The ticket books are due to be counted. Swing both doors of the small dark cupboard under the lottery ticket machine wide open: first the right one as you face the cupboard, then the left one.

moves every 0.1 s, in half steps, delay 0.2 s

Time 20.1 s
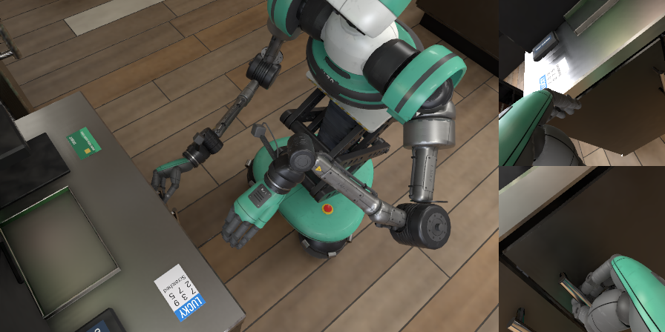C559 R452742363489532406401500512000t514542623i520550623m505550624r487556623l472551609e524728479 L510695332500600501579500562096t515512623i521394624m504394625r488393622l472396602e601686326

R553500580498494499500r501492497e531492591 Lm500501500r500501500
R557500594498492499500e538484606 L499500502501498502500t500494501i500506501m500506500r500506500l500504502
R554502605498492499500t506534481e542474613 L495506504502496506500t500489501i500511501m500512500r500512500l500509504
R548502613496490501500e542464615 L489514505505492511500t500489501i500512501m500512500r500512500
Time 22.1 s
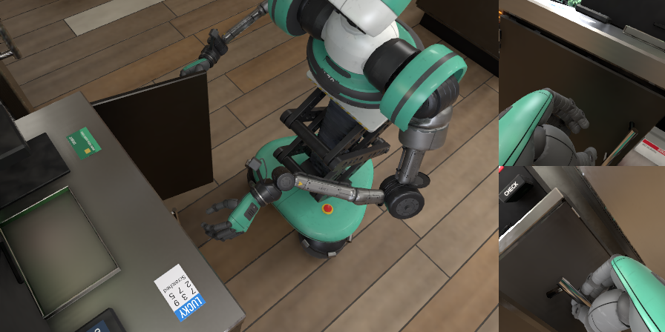C559 R465742467516523404401499483000t514541623i519549623m505548623r487553622l472552610e548691543 L484731348413549512516503599029t515474624i521431625m504430625r488429622l472427609e613722361

R460502541497496497500t500499500i500501500m500501500r500501500l500499500 L468526512514482525500e467510543
R469502528l500501500 L475516505510488518500e472502519
R480502516497498497500t500499500i500502500m500502500r500502500l500502500 L480508504505492511500
R490500507t500500499i500502500m500503500r500503500l501501499 L490504501504496505500
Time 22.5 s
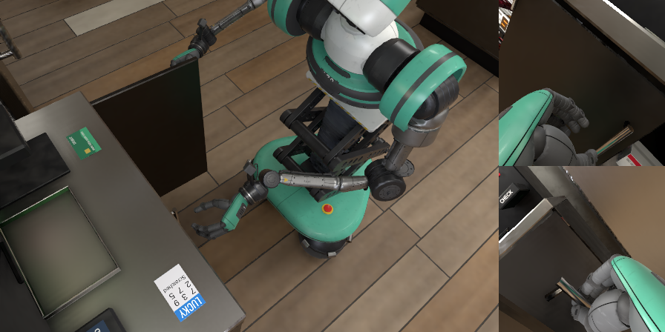C559 R456742477519522404402499480000t514539624i519550623m505548623r487553622l473552610e540690544 L477737350405529504502494600031t515476624i521430625m504429625r488429622l472427609e607728377

Rt500498499i500503500m500504500r500504500l501501499
Rt500491500i500511501m500512501r500511500l499517500
Rt501485501i501516502m500517502l499521500
Rt501489501r500509500l499514500
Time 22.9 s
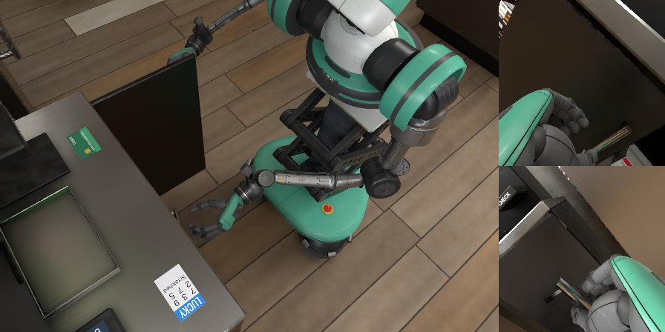C559 R454742479520521404402500479001t514537623i519553623m505552623r487557622l474555609e537690544 L475738350403526502500491600031t515476624i521430625m504429625r488429622l472427609e604728379

Rt501493501i501507501m499508501r500506500
Rt500499500i501503500
R501498504 L498500501
R498496515 L485500500
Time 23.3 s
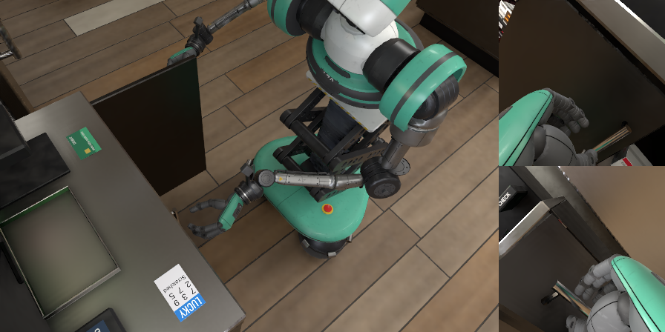C559 R455742479520521404402500479029t515524624i520568625m505568625r487569622l472572609e537690544 L475738350403526502500491600031t515476624i521430625m504429625r488429622l472427609e604728379

R493494533t500497500i500504500m500503500r500504500l500503500 L469500501
R487488556t500491500i500509500m500509500r500509500l500508500 L452504502498498501500
R484486572t500490500i500509500m500510500r500509500l500509500 L447508503t500498500i500503500m500503500r500504500l500503500
R483482576i500506500e491490505 L451508504500500500500t500497500i500504500m500504500r500505500l500505500
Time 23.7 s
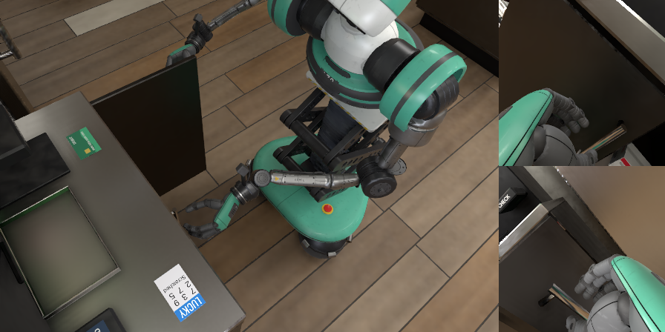C559 R454741483520521404402500479033t515523624i521571625m504571625r487572622l472574609e537689544 L471738350403526502500492600031t515476624i521430625m504429625r488429622l472427609e601728379

R485484569 L463508503t500497500i500504500m500505500r500505500l500505500
R490488551 L477506501t500497500i500504500m500505500r500505500l500505500
R493492531 L487502500i500504500m500505500r500505500l500505500
R498496515 L494500500t500497500i500504500m500505500r500505500l500505500
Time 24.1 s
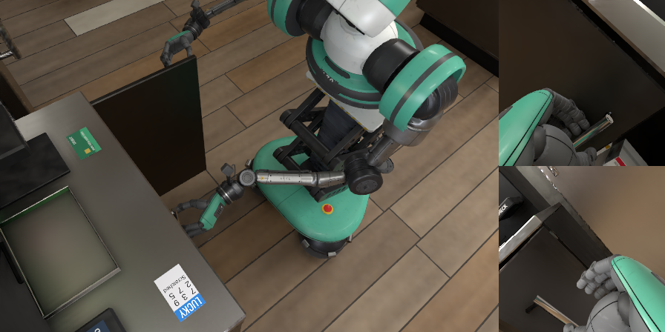C559 R451738497520521404402500480050t515514624i521579625m504580625r487579622l472582609e535687545 L462740350403526501499492600024t515473624i521434625m504434625r488434622l472432609e592727381

R499498504 Li500503500m500505500r500505500l500505500
Lt500497500i500503500m500505500r500505500l500505500
Lt500497500i500503500m500505500r500505500l500505500
Lt500497500i500504500m500505500r500503500l500506500
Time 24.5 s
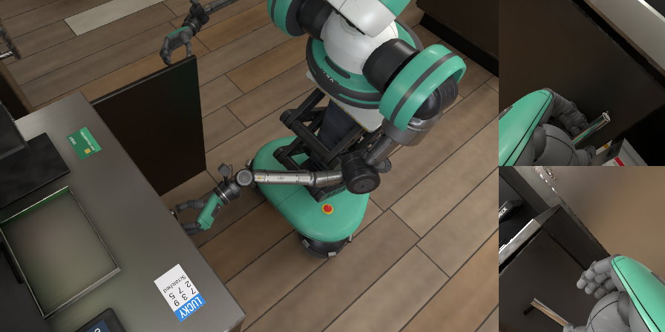C559 R450737500520521404402500479050t515514624i521579625m504580625r487579622l472582609e534686546 L460740350403526501499492600015t515470624i521440625m504440625r488441622l472439609e590726381

Lt500497500i500504500m500505500r500500499l500506500
Lt500496500i500504500m500505500
Li500504500
Lt499496500i500504500
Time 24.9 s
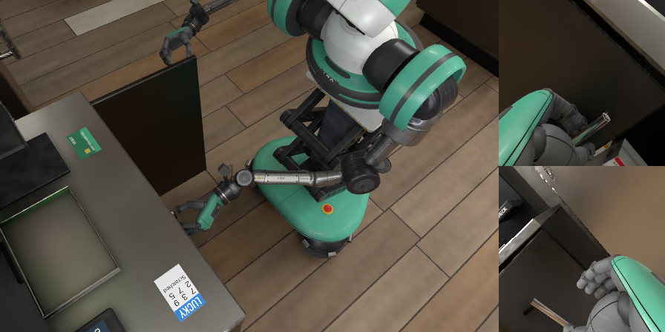C559 R450737500520521404402500479050t515514624i521579625m504580625r487579622l472582609e534686545 L460740350403526501499492600006t516467624i521444625m504447625r487442622l472446609e590726381

Lt499496500i500504500
L505500503500502500500t500496500
L512500507500504500500t500496500
L525500513500508500500t500499500l501501500
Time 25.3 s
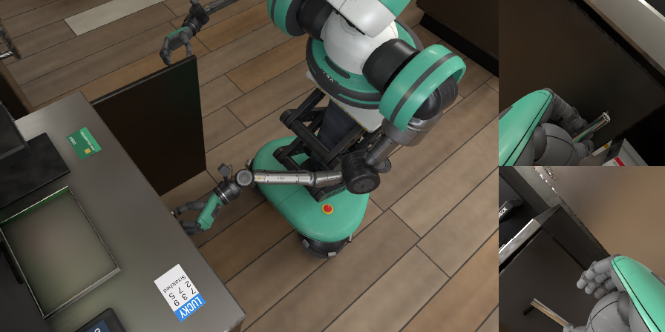C559 R450737500520521404402500479050t515514624i521579625m504580625r487579622l472582609e534686545 L460740350403526501499492600000t515462624i521449625m504449625r487441622l472447609e590726381

L542500523501512502500t502486494i499510496m500506497r500503499l501504500e554508486
L565500531501518502500t503472486i498519491m501511493r501506498e580508480
L586500537501520502500t505464479i498523488m501513492r501507497e601504476
L600502533501522504500t505465480i498520490m501511494e615498474
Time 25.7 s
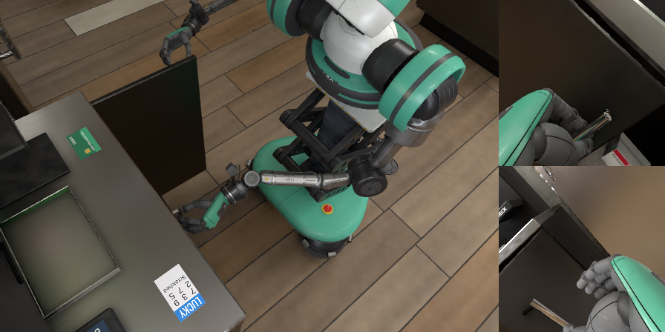C559 R450738500520521404402500479050t515514624i521579625m504580625r487579622l472582609e534686545 L466740354404525508506492600000t515460624i521449625m504449625r487440622l473449610e595727380

R500500500 L611502530502522506500i498518490e626488473
L618502519502520506500m499509495e631478484
L624504511504518505500e633472506
L627506500504516505500i499518491e630466530
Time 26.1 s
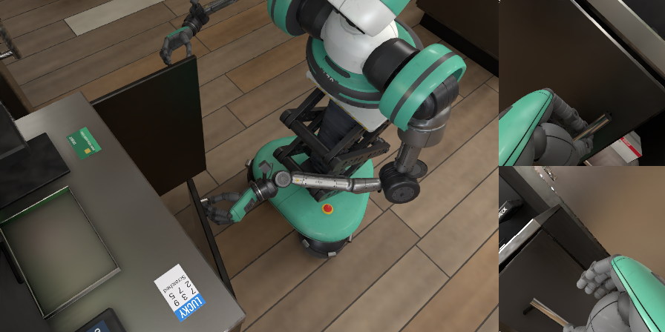C559 R450738501520520404402500479050t515514624i521579625m504580625r487579622l472582609e534686546 L486740362406524523521493597000t515460623i520451624m508451624r488442621l473450610e617727375

L628506489504514505500t506464480l500502499e626458544
L627508479503512503500r500504499e615448556
R499498498 L626508469504510505500e603442559
L625508459504508505500
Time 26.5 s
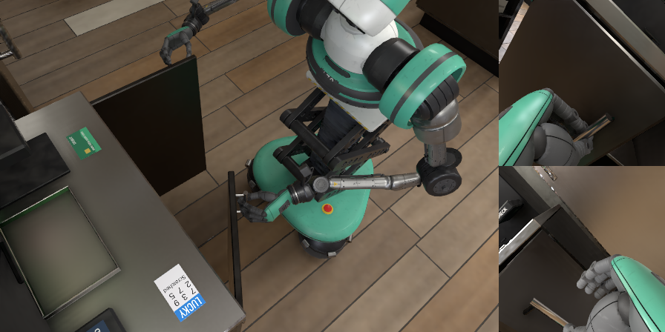C559 R450738501520520404402500479050t515514624i521579625m504580625r487579622l472582609e534686546 L510740365409522534533492594000t515461624i520452624m507452624r488443621l473449610e642720377

L623510451506508505500t505462479r500504499
L618510442506506505500
L616510434506506505500t505462479i499517491
L612510427506504505500r501504498
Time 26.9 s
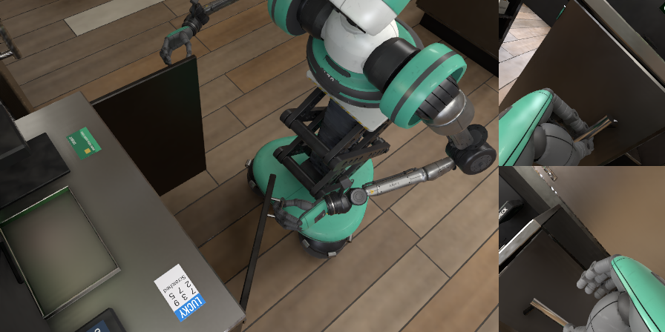C559 R450737501520520404402500479050t515514624i521579625m504580625r487579622l472582609e534686545 L534739360411520541540493591000t515462624i520453624m507453624r487444621l474449609e661707388

R499500496 L606510421507502504500
L596510417508500506500
L584508419
L571508425507500504500r500503499
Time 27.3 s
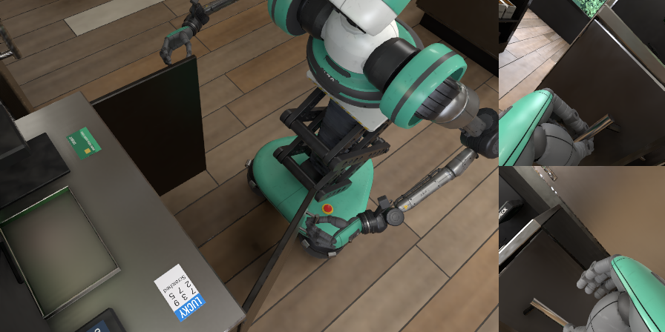C559 R450738501520520404402500479050t515514624i521579625m504580625r487579622l472582609e534686545 L555739348412519544543493590000t515462624i520454624m507454624r488445621l474448610e669698395

L557508433507500504500t505464481i499516491
L546508443t502481493i499508496m499503498r500501500l500502499e496506480
L534506452t500501500i501500500m500499500r501500500l500501500
L523506464i501499500r500499500l500499500
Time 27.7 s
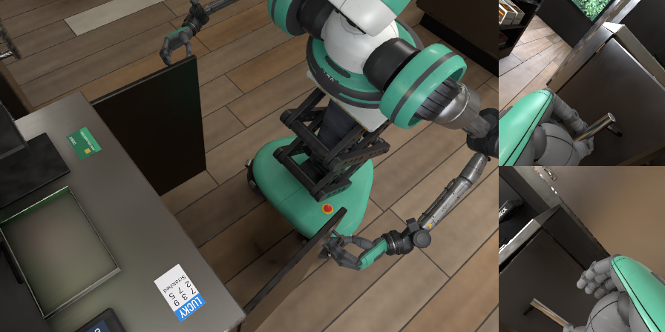C559 R450738500520520404402500479050t515514624i521579625m504580625r487579622l472582609e534686545 L569740334412516544544494590000t515462624i520454624m506454623r488445621l474446610e671695392

L514504477505500503500t500502500i500499500m501498500r500498500l499498500
L509502487t500501500i500498500m501498500r500497500l499498500
Lt500502500i500497500m501497500r500496500l500498500
Lt500508500i500489501m501487502r500491500l499490499
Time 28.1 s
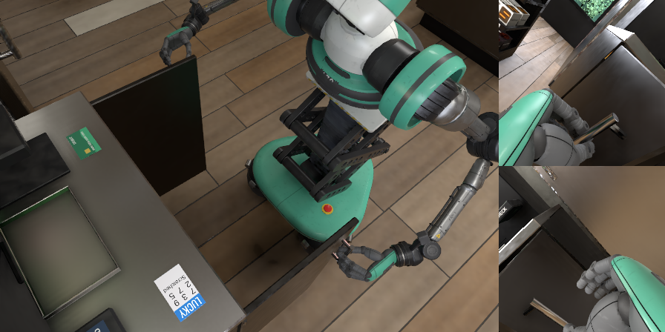C559 R450738500520521404402500479050t515514624i521579625m504580625r487579622l472582609e534686545 L573740328412515545544492589000t515465624i520452624m507452623r488443621l475445610e670696389

Lt500514499i500483501m500486501r500487500l499486500
Lt500509500i500486501m499488501l499490499
Lt500503500i500490500m497490500r500496501l499493500
Li500494501l499496500
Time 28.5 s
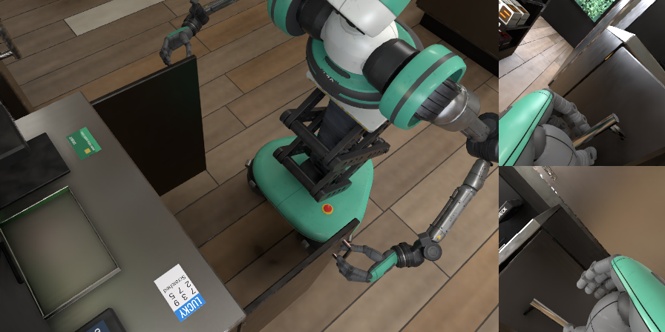C559 R450738500520521404402500479050t515514624i521579625m504580625r487579622l472582609e534686545 L573740327412514545544492589021t515475624i521439625m508439625r488432621l474433610e670696389

L504500499m498496500l499497500
L515498494
L531496485t500503500i500497499m499497500r499497500l500497500
L551492474t500508500i500492499m499491500r499492500l500491500
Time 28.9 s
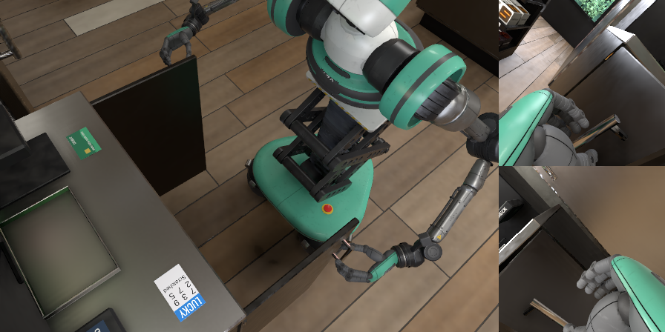C559 R450738500520521404402500479050t515514624i521579625m504580625r487579622l472582609e534686545 L573740327412514545544492589030t515476624i521431626m505431625r488430622l473428609e670696389

L568488467t500510500i500491500m500490500r500491500l500491500
L571488466t500507500e508486498
L566490470e506490498
L549492477i500499500e503494497
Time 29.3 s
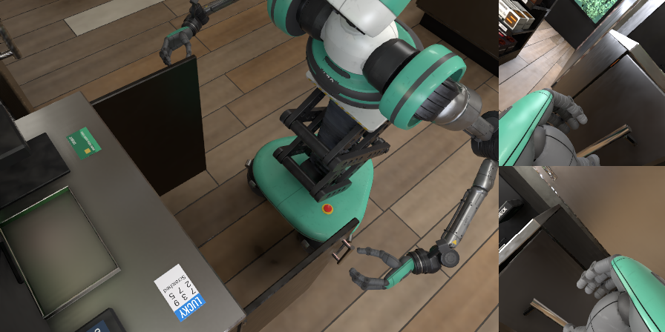C559 R450738500520521404402500479050t515514624i521579625m504580625r487579622l472582609e534686545 L584739322412514545544492589046t515484624i521423625m504422625r488422622l473420610e672694388

L531496485
L512496492
hold
hold
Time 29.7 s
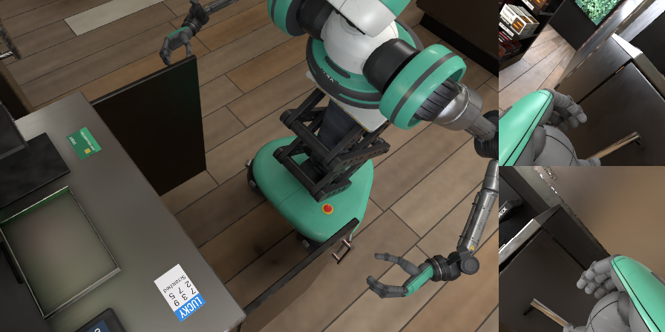C559 R450737500520521404402500479050t515514624i521579625m504580625r487579622l472582609e534686545 L593737317412514545544492589050t515486624i521421625m504420625r488421622l473419609e673692388

hold
hold
hold
hold
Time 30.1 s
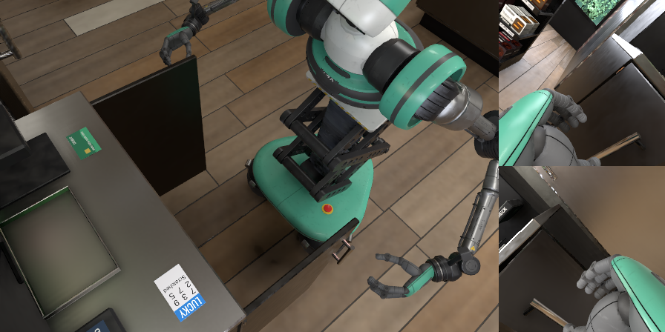C559 R450738500520521404402500479050t515514624i521579625m504580625r487579622l472582609e534686545 L593737317412514545544492589050t515486624i521421625m504420625r488421622l473419609e673692387

hold
hold
hold
hold
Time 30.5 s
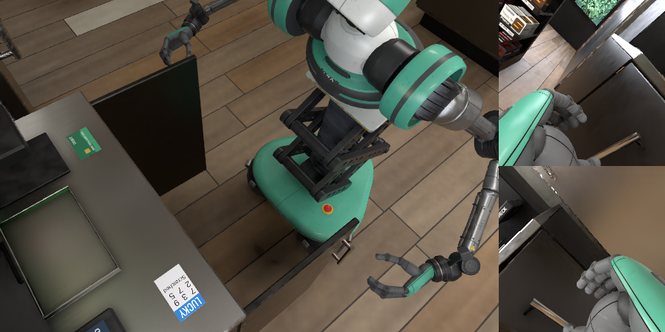C559 R450738500520521404402500479050t515514624i521579625m504580625r487579622l472582609e534686545 L593737317412514545544492589050t515486624i521421625m504420625r488421622l473419609e673692387

done
